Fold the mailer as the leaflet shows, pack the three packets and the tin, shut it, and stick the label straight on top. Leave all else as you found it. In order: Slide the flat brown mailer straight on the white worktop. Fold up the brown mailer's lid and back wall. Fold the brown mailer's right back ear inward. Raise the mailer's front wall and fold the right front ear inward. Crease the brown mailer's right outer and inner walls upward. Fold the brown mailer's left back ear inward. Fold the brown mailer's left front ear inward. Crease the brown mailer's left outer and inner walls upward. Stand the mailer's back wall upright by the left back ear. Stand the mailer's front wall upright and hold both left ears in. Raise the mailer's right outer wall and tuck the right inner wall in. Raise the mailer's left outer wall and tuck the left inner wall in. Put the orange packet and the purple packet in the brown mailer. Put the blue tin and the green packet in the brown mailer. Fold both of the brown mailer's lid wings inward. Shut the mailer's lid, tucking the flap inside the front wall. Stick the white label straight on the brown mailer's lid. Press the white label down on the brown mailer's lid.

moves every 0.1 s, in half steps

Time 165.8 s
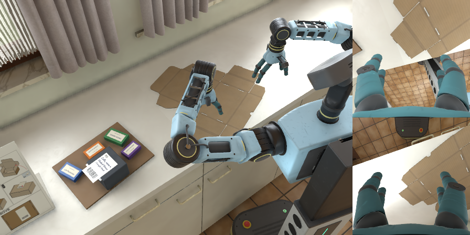C549 R591732504500600500405500469112t519434631i519566631m481566631r481434631e666689502 L517737457500600500595500531112t519566631i519434631m481434631r481566631e496698385

R504500499 L503498497
R504494499 L503492497
R504480499e498482501 L503480497e501480502
R501460498e498462501 L502462499e501460502
R501444498e498446501 L502444499e501444502
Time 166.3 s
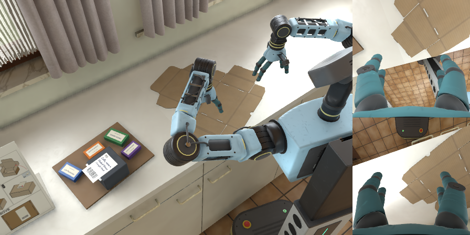C549 R591728504500600500405500469112t519434631i519566631m481566631r481434631e666687502 L517733457500600499595500531112t519566631i519434631m481434631r481566631e496696385

R503436497e498442499 L503436497e502436501
R503438497e498444501 L503438497e502438499
R504450499e501448502 L503450497e498448501
R502470499e501464502 L502468499
R502486499
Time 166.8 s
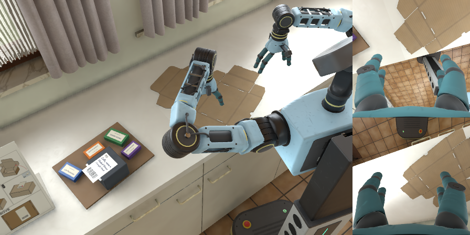C549 R591718504500600500405500469112t519434631i519566631m481566631r481434631e666676502 L517723457500600500595500531112t519566631i519434631m481434631r481566631e496684385

hold
hold
hold
hold
L503498497 B494499509
B483497525
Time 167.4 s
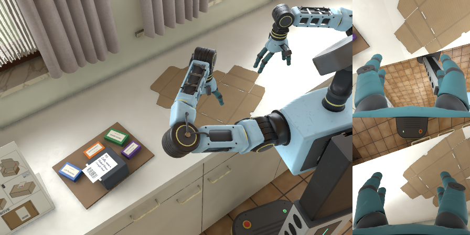C549 R590718504500600500405500468112t519434631i519566631m481566631r481434631e666675501 L517723456500600499595500532112t519566631i519434631m481434631r481566631e496684383

B472494541
B464492553
B460492560
B460492561
B464492554
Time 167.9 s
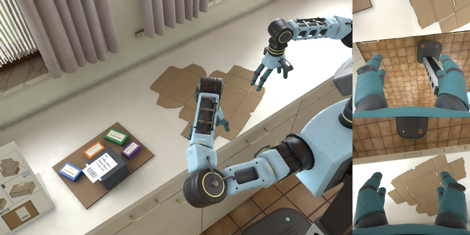C549 R582717478500600500413501450112t519434631i519566631m481566631r481434631e656675492 L520723416500600500587500550112t519566631i519434631m481434631r481566631e513684343

B473494541
B485497523
hold
hold
hold
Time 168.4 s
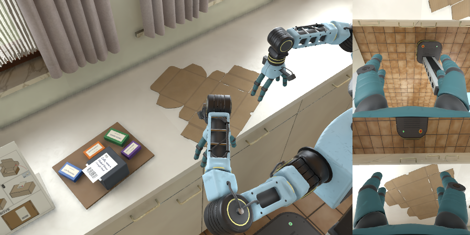C549 R580718469500600500417500444112t519434631i519566631m481566631r481434631e653675488 L523723403500600500583500556112t519566631i519434631m481434631r481566631e523684328

hold
hold
L507496494
R504500499 L501500502502500501500
L487506514507496502500
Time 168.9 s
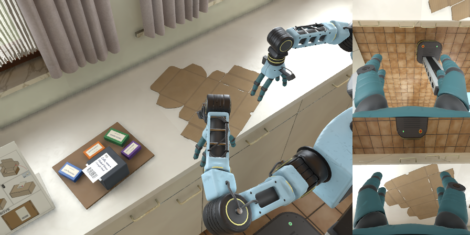C549 R580717469500600500417500444112t519434631i519566631m481566631r481434631e653675488 L523723402500600500583500556112t519566631i519434631m481434631r481566631e523684328

L473510530516492506500
L454512545526488512500e495516497
L433514561538486519500e494522500
L410514577548484525500e491530498
L390512593558482532500e487542499
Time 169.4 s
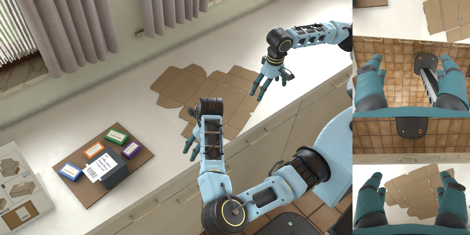C549 R580718469500600500417500444112t519434631i519566631m481566631r481434631e653675488 L512726413491598518578495562112t519566631i519434631m481434631r481566631e521687328

L372506604566484539500e486550502
L361498610572488547500e485558504
L358488615576494555500e484562508
L370476619578504562500e481564513
L393468623578516569500
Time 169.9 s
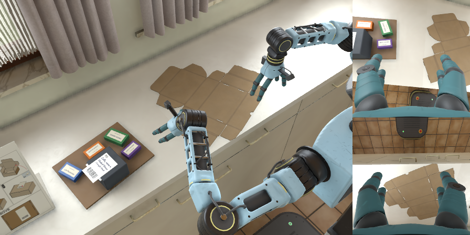C549 R580718469500600500417500444112t519434631i519566631m481566631r481434631e653675488 L483726436463572558576488564112t519566631i519434631m481434631r481566631e518699329

L429464626575530575500
L482470629570548579500e482564534
L541480628563566583500e484564541
L601488627552584588500e483562552
L647494621539594595500e482564567
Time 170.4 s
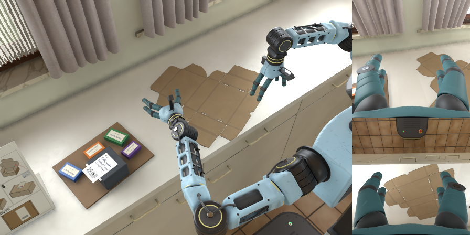C549 R580718469500600500417500444112t519434631i519566631m481566631r481434631e653675488 L479719462466515593594510533112t519566631i519434631m481434631r481566631e515713336

L676492611529598604500e480558584
L690496602521598614500e480546598
L695512590511596623500e481528608
L689540575503594629500e484512612
L668570560491590633500e487494617
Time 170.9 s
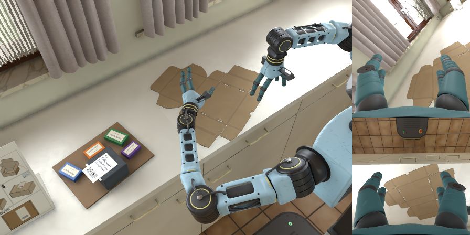C549 R580718469500600500417500444112t519434631i519566631m481566631r481434631e653675488 L516719483530499595563576481112t519566631i519434631m481434631r481566631e511721355

L635596543481582633500e491480618
L593610532470574632500e497466615
L547610521465562629500e502458603
L501600512460550626500e507450597
L465580507461538620500
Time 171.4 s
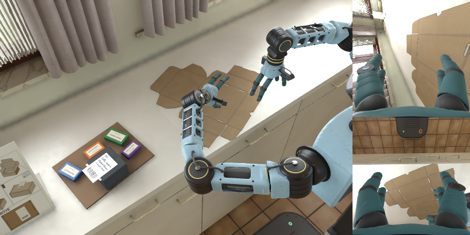C549 R580718469500600500417500444112t519434631i519566631m481566631r481434631e653675488 L535741489550554567466584457112t519566631i519434631m481434631r481566631e510716376

L437556504461528611500
L422528502464518600500
L417506499467510589500
L423490497473504577500
L433482497479500561500
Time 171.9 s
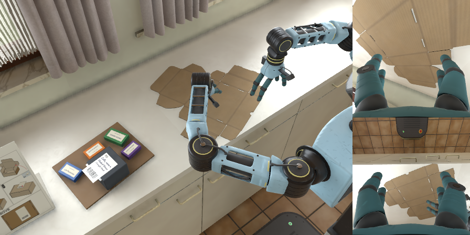C549 R580718469500600500417500444112t519434631i519566631m481566631r481434631e653675488 L519749489508589545418531452112t519566631i519434631m481434631r481566631e513705388

L451480496485500545500e512480530
L468484498491498529500
hold
hold
hold
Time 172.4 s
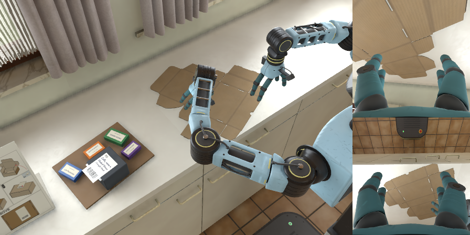C549 R580718469500600500417500444112t519434631i519566631m481566631r481434631e653674488 L511747489488592538414510450112t519566631i519434631m481434631r481566631e514702391

hold
hold
hold
L506498498
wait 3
R502498499
R495500505501502504500
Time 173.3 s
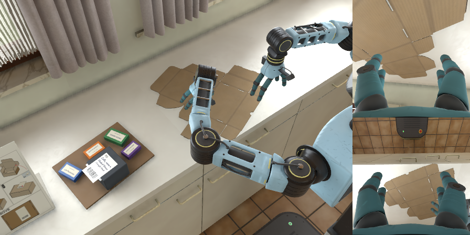C549 R580718469500600500417500444112t519434631i519566631m481566631r481434631e653674488 L512747489488592538414510450112t519566631i519434631m481434631r481566631e514702391

R480504518505506511500
R456508538510514522500
R430510566515522535500
R407508594523528548500
R388502624530530560500
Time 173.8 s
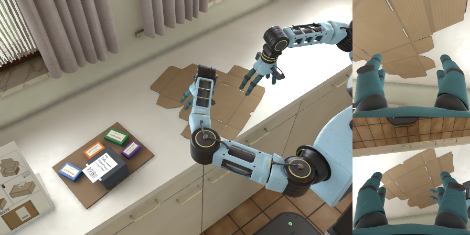C549 R569719479485599508413490452112t519434631i519566631m481566631r481434631e652676489 L512747489488592538414510450112t519566631i519434631m481434631r481566631e514702391

R374490652538532573500
R370474676548530581500
R374456692556524587500
R388436697566512588500
R404424686576500586500
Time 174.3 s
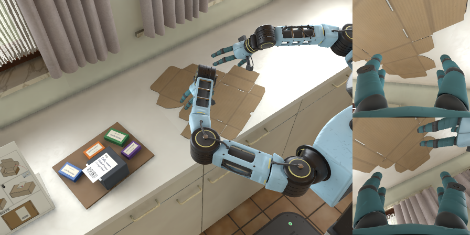C549 R542714515443571542418458460112t519434631i519566631m481566631r481434631e650683491 L512747489488592538414510450112t519566631i519434631m481434631r481566631e514702391

R422422661582484578500
R437434624587468564500
R451460581586452546500e495560512
R463494539583440526500e496562509
R474526503574432506500e496560507 L503496497
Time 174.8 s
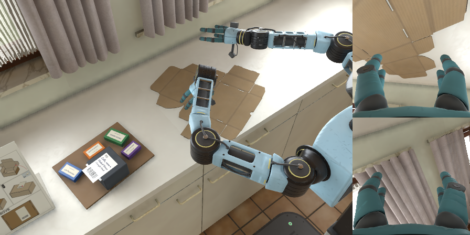C549 R527701540414513549450463422112t519434631i519566631m481566631r481434631e650693493 L512747489488592538414510450112t519566631i519434631m481434631r481566631e514702391

R487550481560430491500e493556506 L503496497
R504566474542432479500e494548502
R523586477526440464500e492542502
R541608489514450451500e493538498
R559624505505464441500e491534498 Le502496508
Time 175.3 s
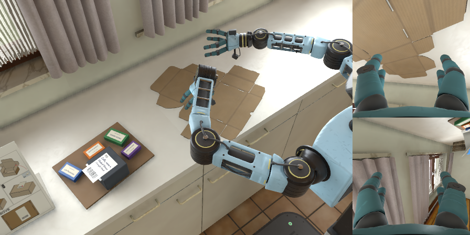C549 R527714536402517510489494401112t519434631i519566631m481566631r481434631e649702494 L512747489488592538414510450112t519566631i519434631m481434631r481566631e514702391

R573630518500476436500e491528498
R581626526496486435500e489522499
R584616530494494437500e488520495 Le501502504
R580598529494500446500e488516495
R570578523495504456500
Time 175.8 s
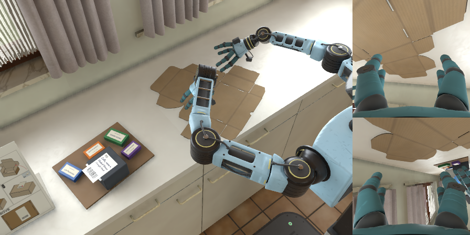C549 R542739541416555499498494400112t519434631i519566631m481566631r481434631e649706494 L512747489488592538414510450112t519566631i519434631m481434631r481566631e514702391

R552552516496504468500
R533528508
R517512502499502490500
hold
hold
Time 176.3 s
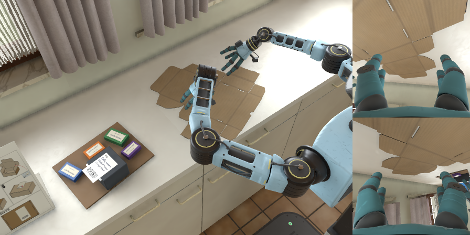C549 R548746543425566499495493400112t519434631i519566631m481566631r481434631e649706494 L512747489488592538414510450112t519566631i519434631m481434631r481566631e514702391

hold
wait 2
R505498495
R506496492e498508501
hold
hold
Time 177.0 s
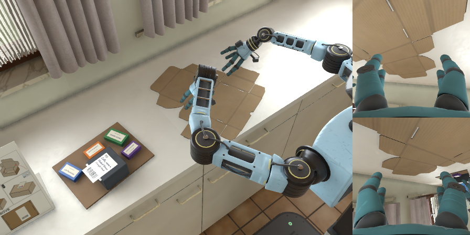C549 R549746543425566500494493400112t519434631i519566631m481566631r481434631e650707495 L512747489488592538414510450112t519566631i519434631m481434631r481566631e514702391

hold
hold
hold
R496532507499516498500 L494544502493502496500
R488564518499532496500 L487588505485502491500
R480592528498546494500 L482618509480502489500
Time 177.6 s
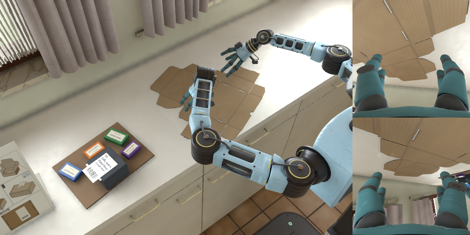C549 R548750544426567504488493401112t519434631i519566631m481566631r481434631e649708494 L511752489490593535414510450112t519566631i519434631m481434631r481566631e515704393

R479598530499550496500 L482620509483502490500
R481588523501542496500 L489598505488502493500
R489574515501532498500 L498572499
R495556505 L503540497
R502544499 L503518497
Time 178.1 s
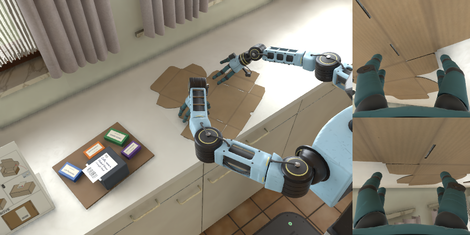C549 R544767549431569522462492408112t519434631i519566631m481566631r481434631e642714490 L509771491496596527414510450112t519566631i519434631m481434631r481566631e518711399

R503528497
R503516497500502500500
hold
hold
R503502497 L502500499
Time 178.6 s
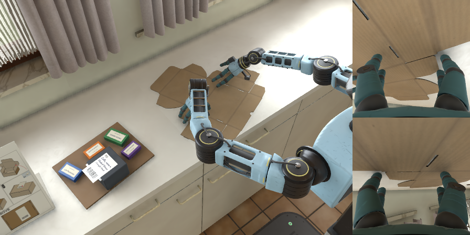C549 R544771550432569524461493408112t518433631i519566631m481566631r481434631e640716489 L509772490495596527414510450112t519566631i519434631m481434631r481566631e518712399

hold
L502502499
Rt502501500 L502504499
L502504499
L502504499
Rt502501501
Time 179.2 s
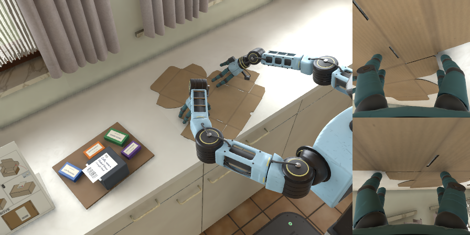C549 R544771550432569524461494408112t518434631i519566631m481566631r481434631e640716489 L509772490495596527414510450112t518567631i519434631m481434631r481566631e519712399

hold
hold
hold
R506502482t502501500 L513504501
R508502469 L523504502t500499501
R519502462495502497500 L529504499502502499500
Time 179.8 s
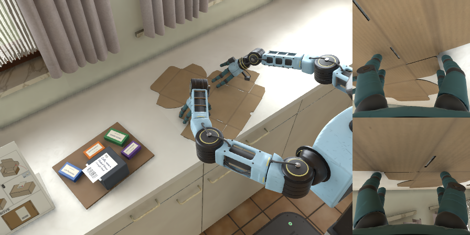C549 R544771548432569525460494408112t518432630i519566631m481566631r481434631e642715490 L510773491495596527414509450112t518569630i519434631m481434631r481566631e519712400

R531500461494502493500 L529502491502506499500t501496502
R547500457491502488500t502503501 L528502482501510498500t501494502
R560500451487502483500 L531502475501514498500
R570502445484502479500 L534502473499516498500t501494502
R574502442484502477500t502503502 L538502470499518498500t502494502e488496478
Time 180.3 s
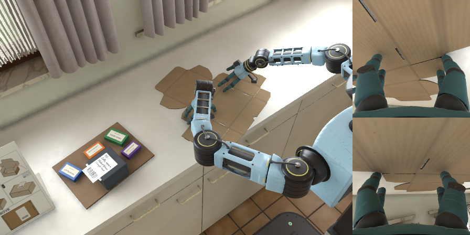C549 R553771540439576522459493409112t519433630i519566631m481566631r481434631e653706496 L516773488496596527410509456112t518568630i519434631m481434631r481566631e517712396

R576504441484502477500 L538502470501518498500t502494502
R576504441484502477500t501504502 L540502471501518498500
R573504440483502475500 L538504472501518496500t501494502
R573504440483502475500t501505501 L540504471499518496500
R573504440483502475500 L540504471499518496500
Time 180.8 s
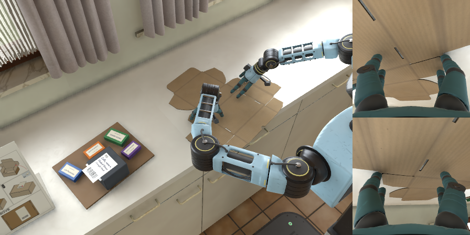C549 R567771528452586516456492410112t519434631i519566631m481566631r481434631e663697498 L523772482499596528406509468112t519566631i519434631m481434631r481566631e514711391

R573504438484502477500 L542504471499518498500
R572504436484502477500 L542504471501518498500
R570504436484502477500 L542504471501518496500t500495502
R564504442486502479500 L539504473501518496500
R555504449487500481500 L533504477499514496500
